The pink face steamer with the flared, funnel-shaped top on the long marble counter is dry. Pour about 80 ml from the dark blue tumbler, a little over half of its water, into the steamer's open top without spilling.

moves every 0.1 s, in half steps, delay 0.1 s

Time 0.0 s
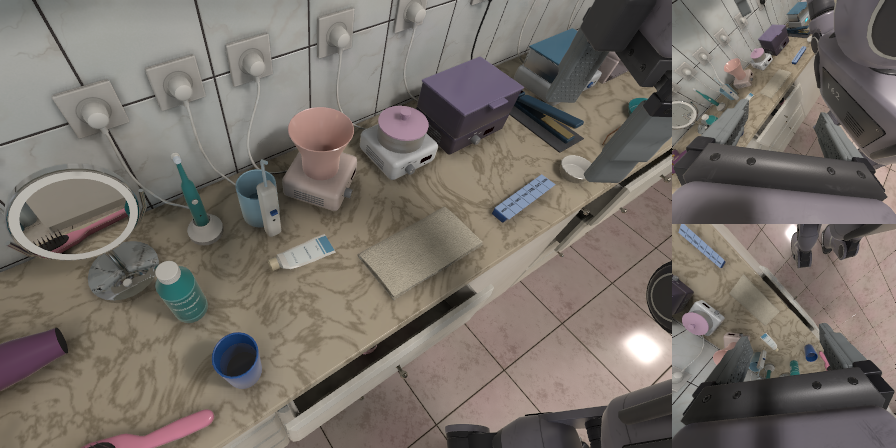C555 R558560318500600501501501400094e619540336 L554565223516552584580543458094e554591129

hold
R499508502
R499520504499502502500e497516526
R499534507496510505500e500530544
R497546510494520508500e507540552
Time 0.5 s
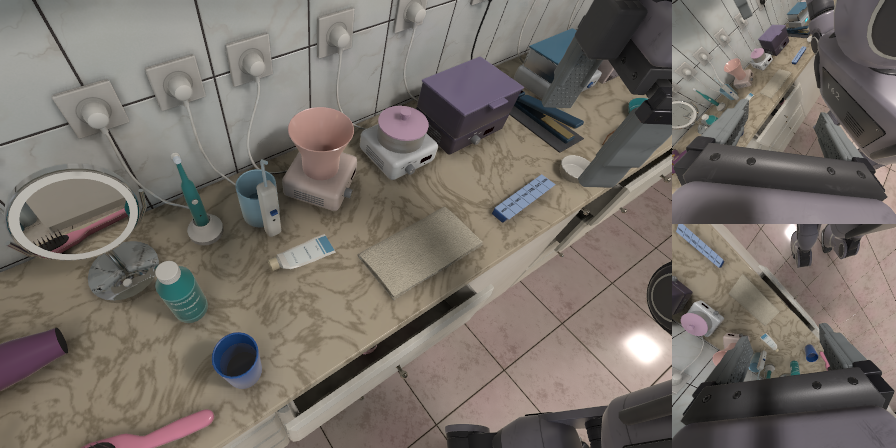C555 R558564318498600500498500400094e619543341 L554565223516552584580543458094e554591129

R497552510491528511500e516542550
R494554511489532514500
R492556509486532517500
R492556509485532516500
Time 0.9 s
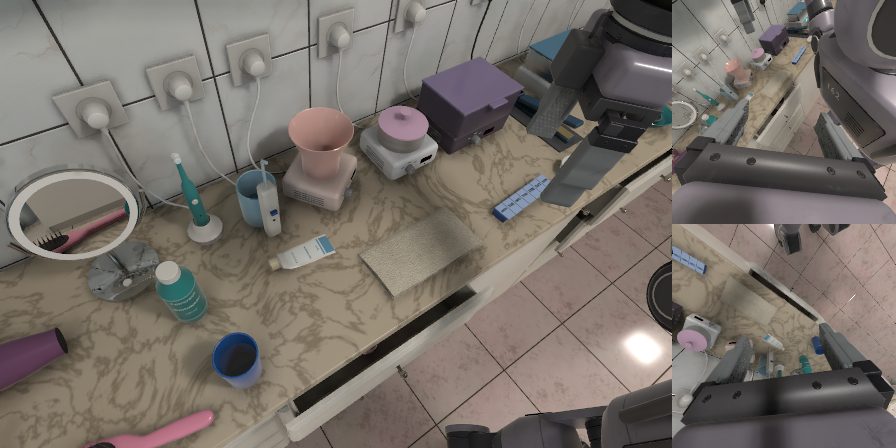C555 R557575321487599493477491403094e623552351 L554565223516552584580543458094e554591129

R490556510483534515500
R490554510483534515500
R490554510481532513500
R490554510480532512500e522562533
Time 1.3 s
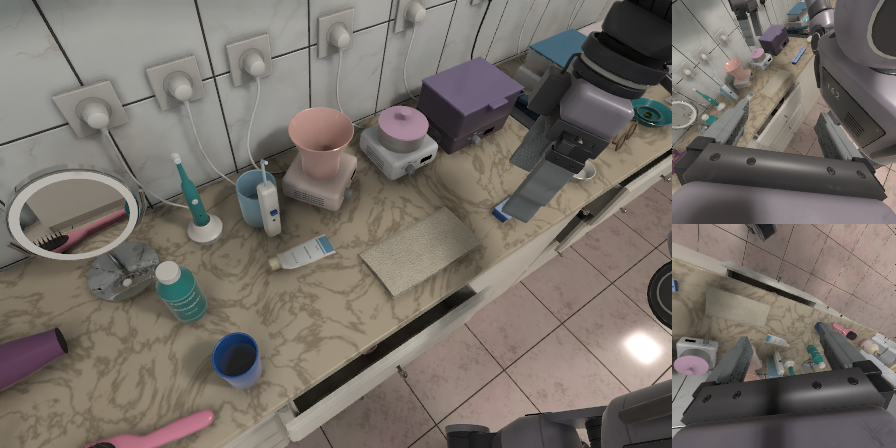C555 R555585322476596487458477412094e627561357 L554565223516552584580543458094e554591129

R487554510480532512500
R485554509480532512500
R484554507478530511500
R482552506477530509500
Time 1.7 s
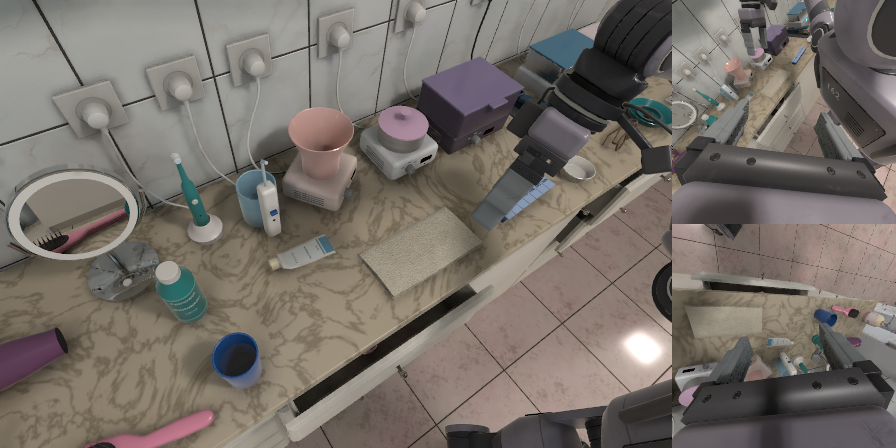C555 R552597325463591479442460429094e631574364 L554565223516552584580543458094e554591129

R482552506477528509500
R481552508475530508500
R477552507472528508500
R475550505472528508500
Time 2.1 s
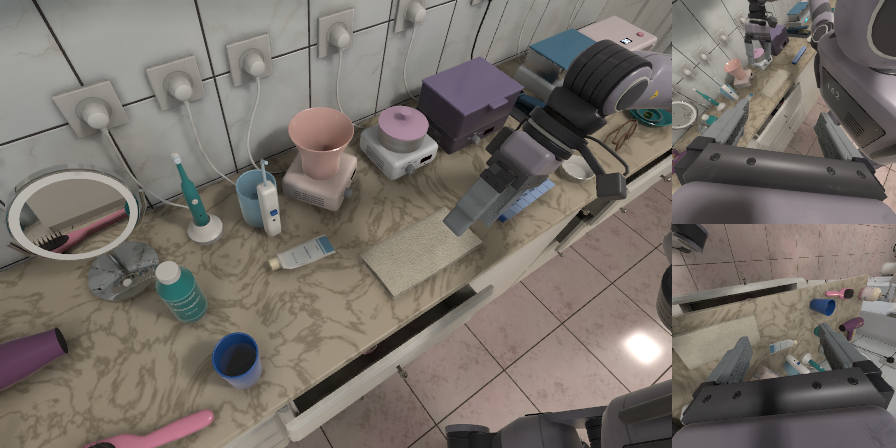C555 R547609326451582471432443454094e640583364 L554565223516552584580543458094e554591129

R473550504474528507500
R472548503472526506500
R466546501469524506500
R464544499469524506500e497488497
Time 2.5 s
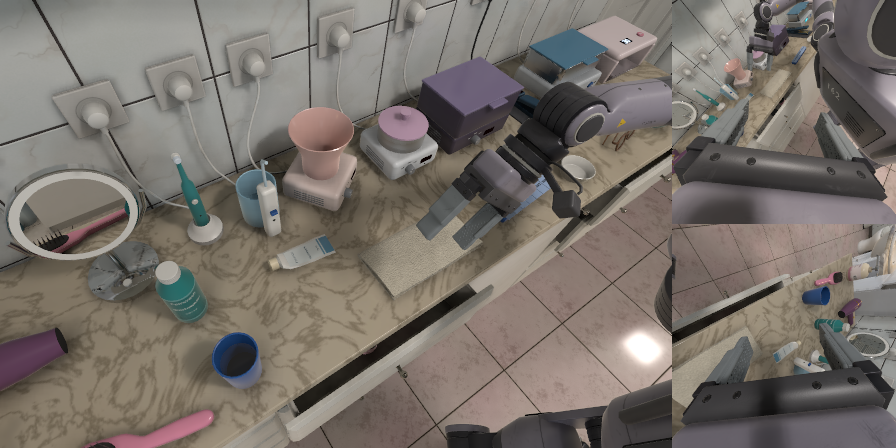C555 R541619326441573465429433480094e643584363 L554565223516552584580543458094e554591129

R461542497469524506500
R460540496468524505500
R455538492466524503500
R454538491467522499500
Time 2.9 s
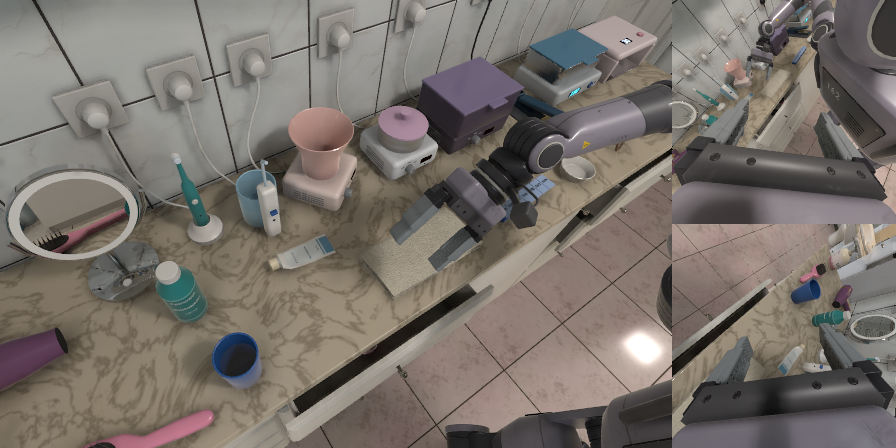C555 R534626326433563460430429505094e641583364 L554565223516552584580543458094e554591129

R449536487469522493500
R447536485472524487500
R444534483471524484500
R443532482471524484500
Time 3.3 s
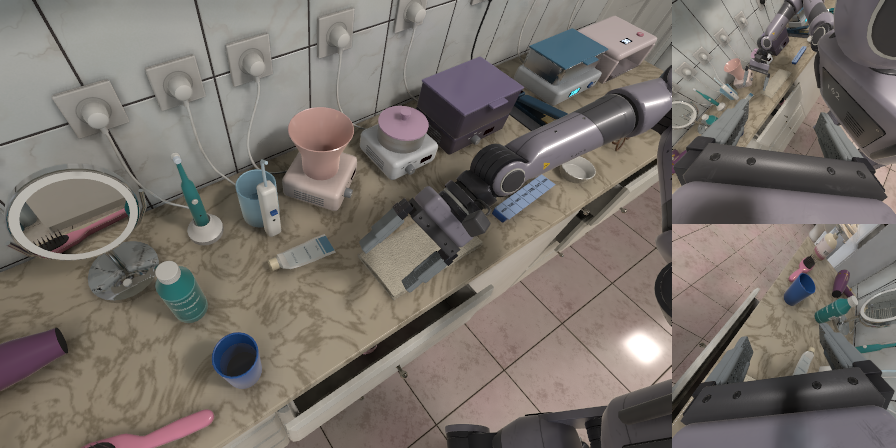C555 R521635322430558458429439535094e626586369 L554565223516552584580543458094e554591129

R442528479471524484500
R442526476473524483500
R441522475473522483500
R439520474473522483500
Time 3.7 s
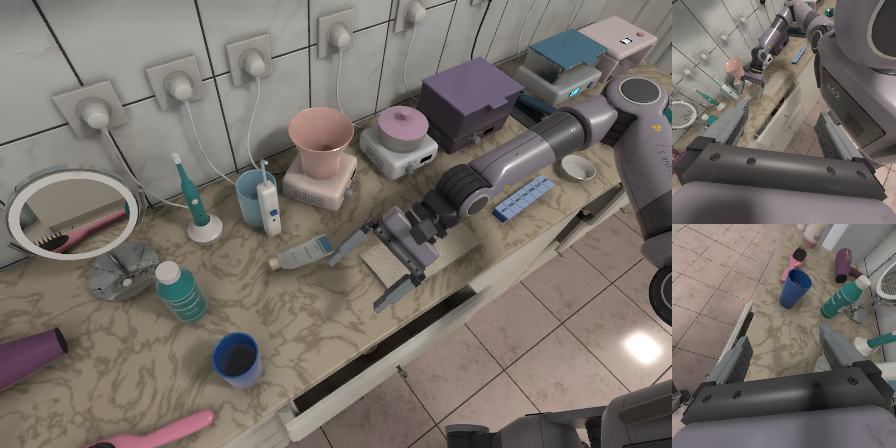C555 R509640317430558458430457557094e612599372 L554565223516552584580543458094e554591129

R440518472473524483500
R440516469471524484500
R441514468471524484500
R441514468473522483500
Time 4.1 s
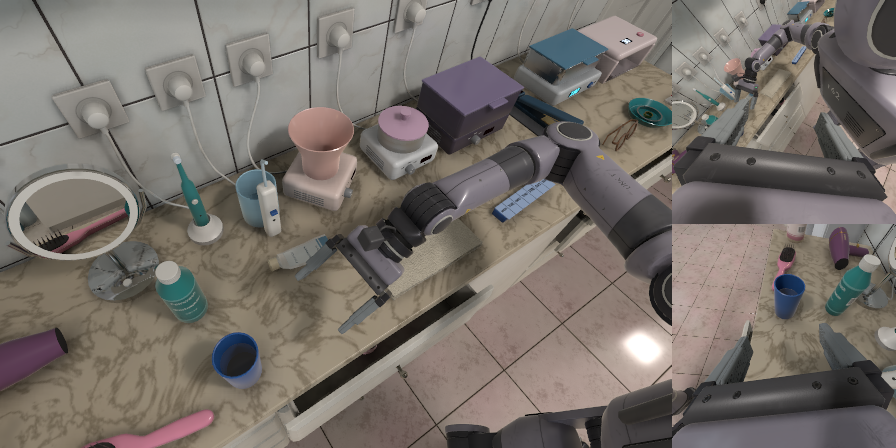C555 R498644312430557458436476573094e601615370 L554565223516552584580543458094e554591129

R443512469474522484500
R446510469477520487500
R455508473482514490500
R465506479491508495500
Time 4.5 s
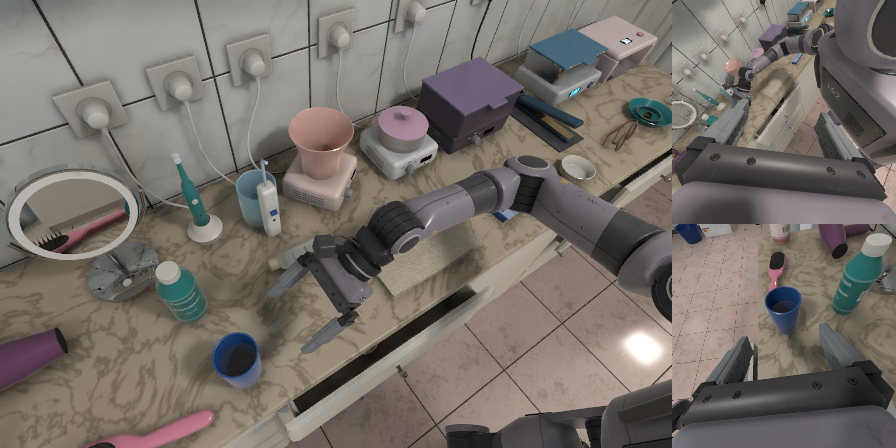C555 R485646305430557458447498585094e586630361 L554565223516552584580543458094e554591129

R479504488
R491500495500500500500
hold
R502500501
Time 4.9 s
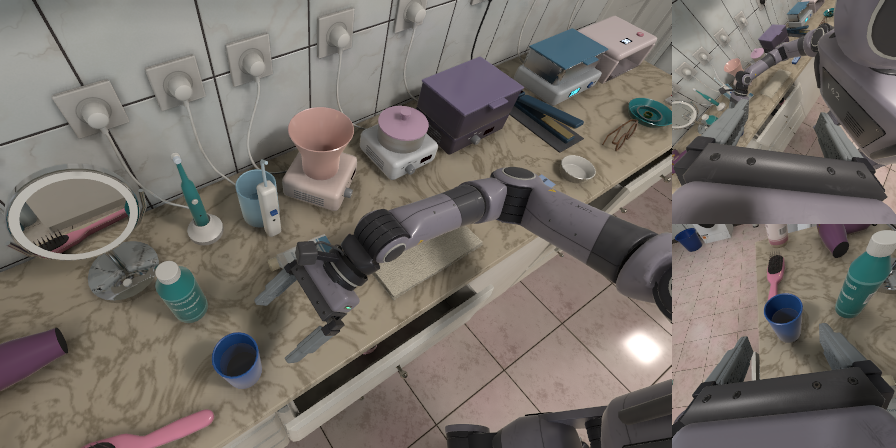C555 R482647304430557458448500586094e583631359 L554565223516552584580543458094e554591129

hold
R498504499
R493510496
R483522489
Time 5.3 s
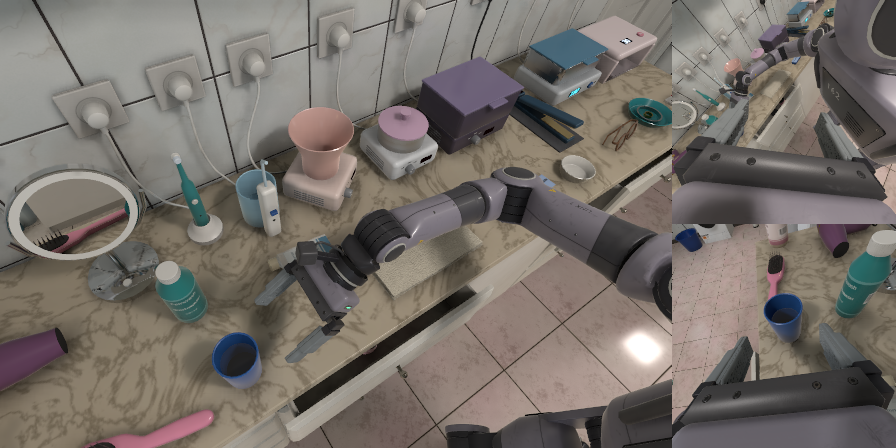C555 R482647303430557458448500586094e583631359 L554565223516552584580543458094e554591129

R474534481
R463544475
R456546472e464522465
R453546469
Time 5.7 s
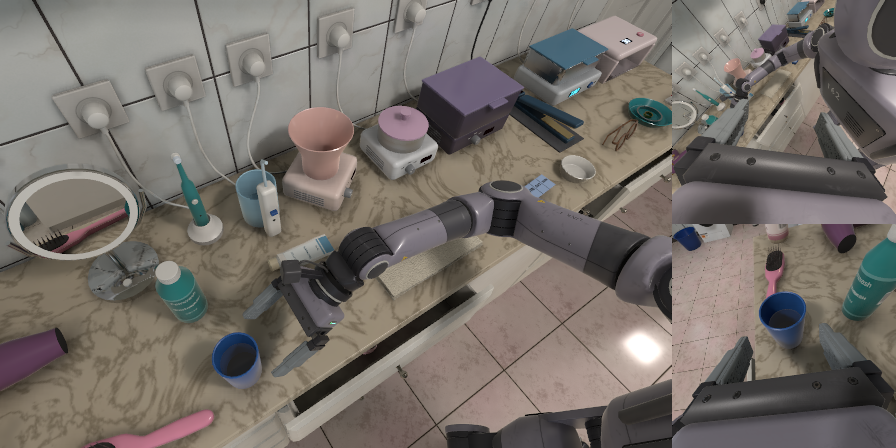C555 R476655300430557458448500586094e579635355 L554565223516552584580543458094e554591129

R453544469
R459538474
R465530479
R475518487
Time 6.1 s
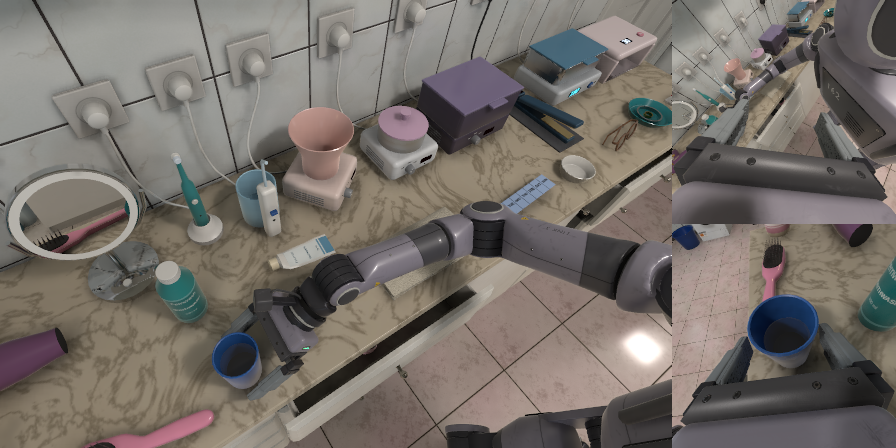C555 R466664293430557458448500586094e570640345 L554565223516552584580543458094e554591129

R485512490
R492508494
hold
hold
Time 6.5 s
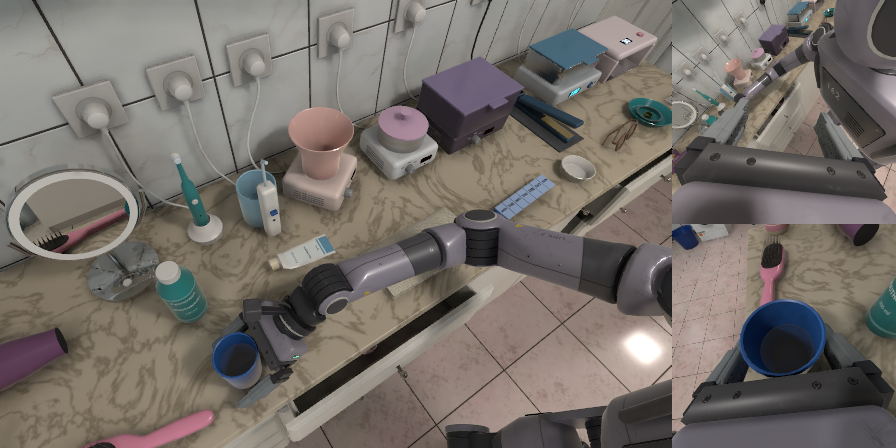C555 R463666292430557458448500586094e568641342 L554565223516552584580543458094e554591129

R500500500500500500495
hold
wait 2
R500500500500500500495
hold
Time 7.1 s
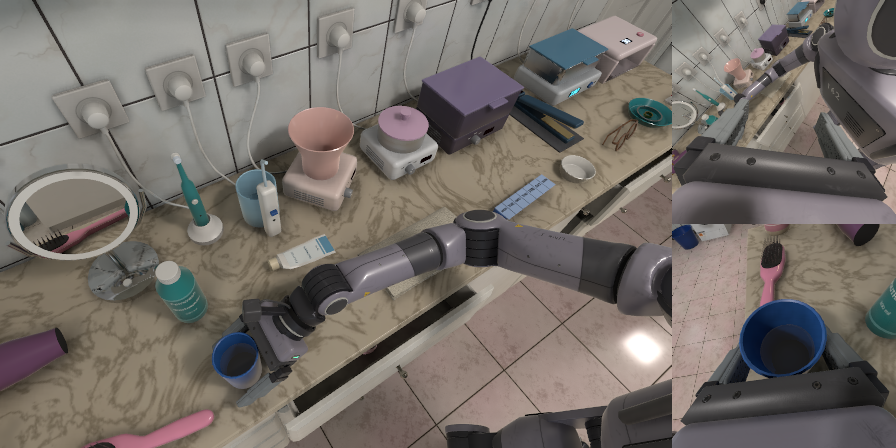C555 R463666292430557458448500586084e568641342 L554565223516552584580543458094e554591129

R500500500500500500495
hold
R500500500500500500495
hold
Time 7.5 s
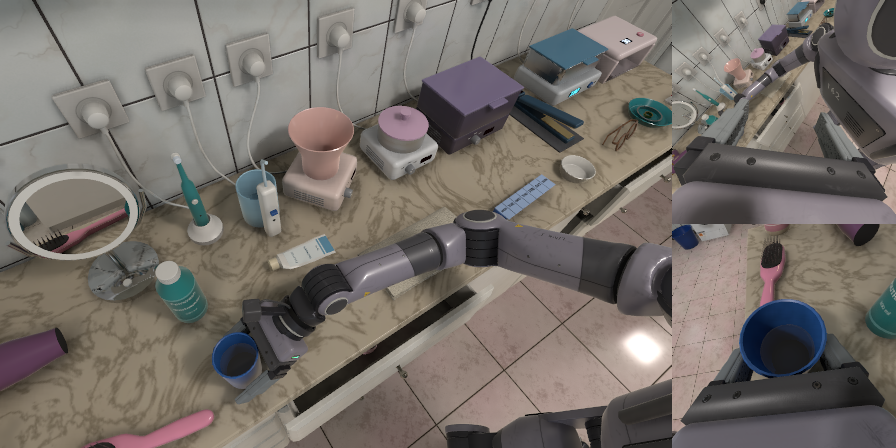C555 R463666292430557458448500586074e568641342 L554565223516552584580543458094e554591129

R500500500500500500495
hold
R500500500500500500495
hold
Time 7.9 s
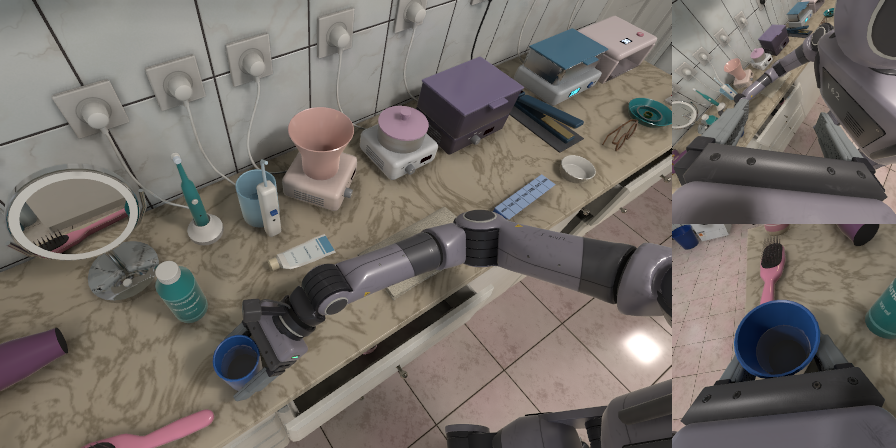C555 R463666292430557458448500586068e568641342 L554565223516552584580543458094e554591129

hold
R500492500
R500482500500500500495
R500462500
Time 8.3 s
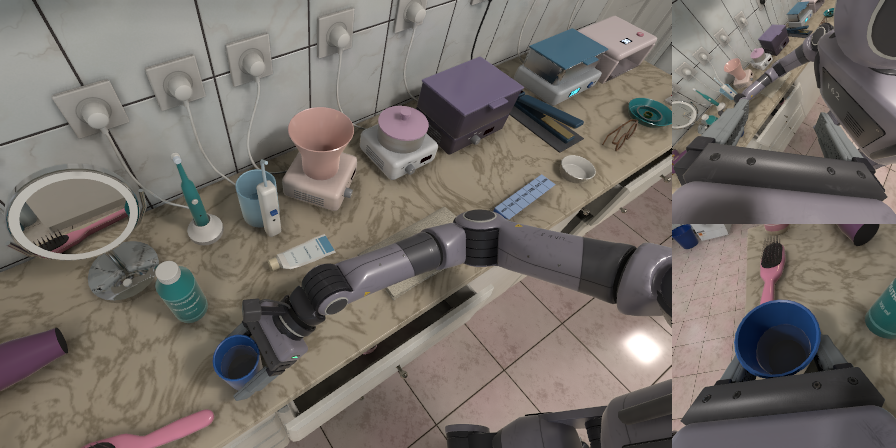C555 R463665292430558458448500586068e568641342 L554565223516552584580543458094e554591129

R499446502
R499442502
R500456500
R501476498
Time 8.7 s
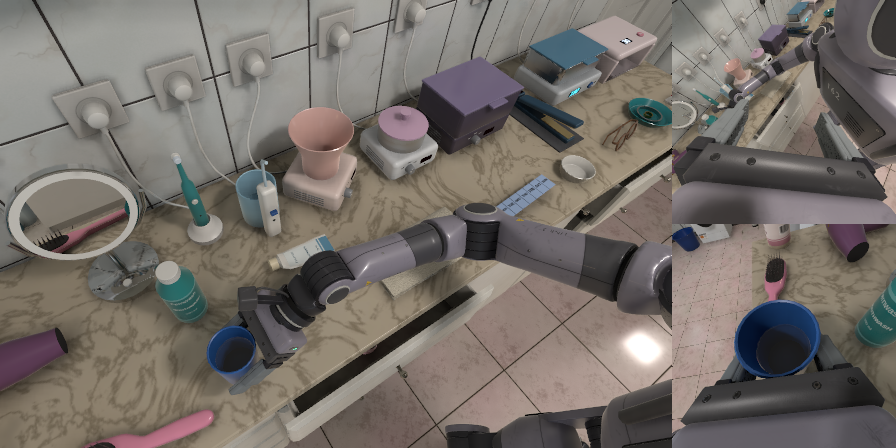C555 R463655292430557458448500586068e566637344 L554565223516552584580543458094e554591129

R500490500
hold
hold
R500498500
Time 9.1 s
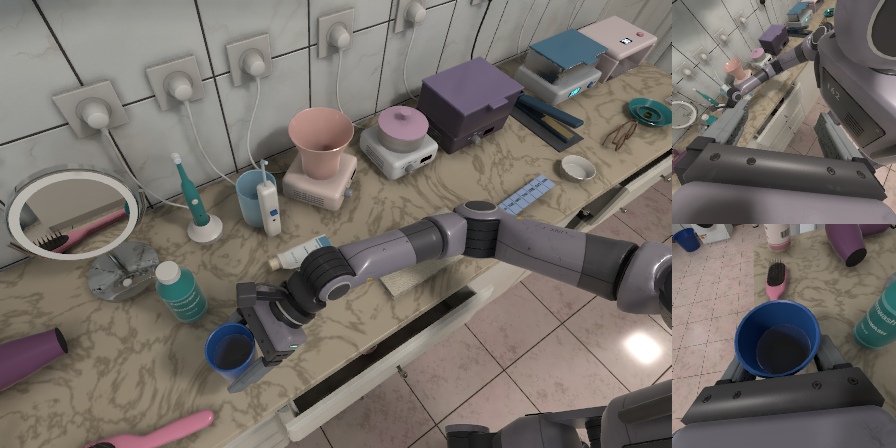C555 R463653292430557458448500586068e566636344 L554565223516552584580543458094e554591129

R502490501
R507480504500502500500
R517464511500504500500
R526450519500506500500
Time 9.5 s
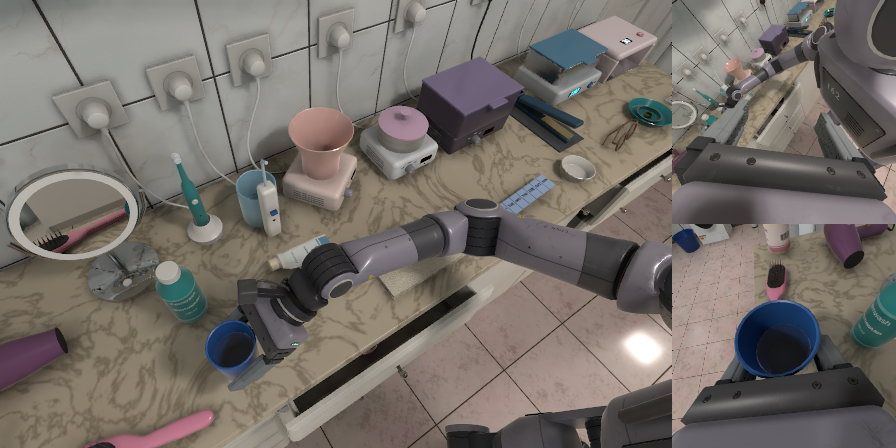C555 R465650293429557459450500586068e567635346 L554565223516552584580543458094e554591129

R536438535500514500500
R546434551500522500500
R551436564500526500500
R551442573498526499500
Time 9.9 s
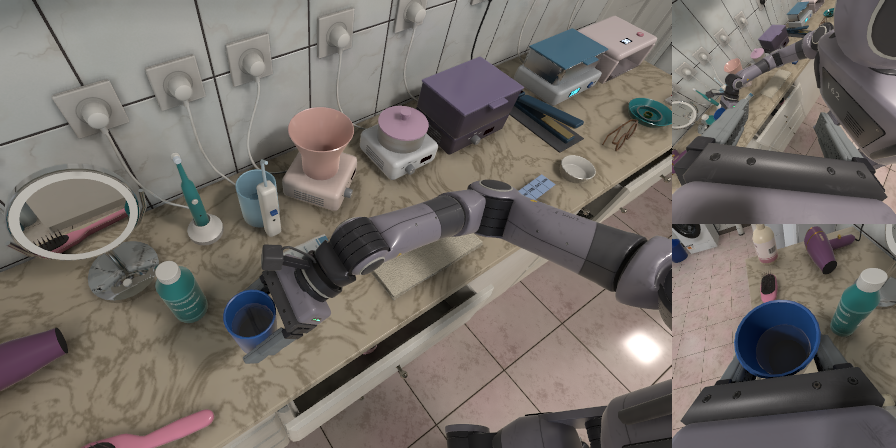C555 R473638301425557467460500591068e571631352 L554565223516552584580543458094e554591129

R548446583498528499500
R546450589500528500500
R542458594500528500500
R540464597500528500500
